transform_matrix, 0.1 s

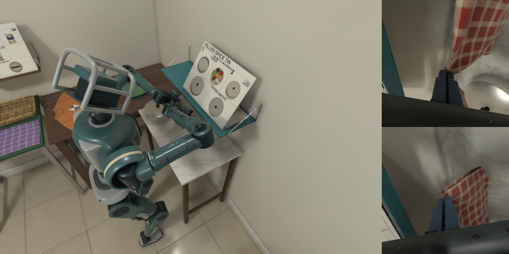R 489 38 229, 73 1 -68, -68 0 -73, 2. L 491 239 222, 71 31 -64, -68 6 -73, 2. Base. Camera 47 -676 1084, 34 58 -74, 87 -50 1
right matrix: 0.012 -0.678 0.735 0.489 -1.000 -0.005 0.011 0.038 -0.004 -0.735 -0.678 0.229; gripper: 0.002
left matrix: 0.189 -0.682 0.707 0.491 -0.948 0.060 0.312 0.239 -0.255 -0.729 -0.635 0.222; gripper: 0.002
base: 0.000 0.000 0.000

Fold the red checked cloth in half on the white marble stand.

right matrix: 0.013 -0.678 0.735 0.488 -1.000 -0.005 0.013 0.038 -0.005 -0.735 -0.678 0.225; gripper: 0.003
left matrix: 0.188 -0.681 0.708 0.490 -0.949 0.060 0.310 0.238 -0.254 -0.730 -0.635 0.218; gripper: 0.000
